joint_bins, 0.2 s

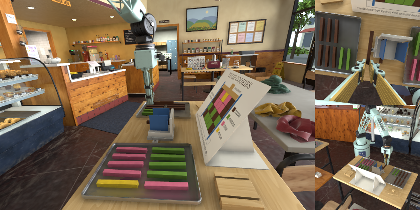R joints -25 35 95 0 48 60, 763 344 134, 2 1 -100, -56 -83 -2, 12. Torso joints 58. Base. Camera 489 -356 367, 38 86 -33, 90 -42 -5

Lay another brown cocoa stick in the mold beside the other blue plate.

132 114 149 128 120 125 15 128 128 128 128
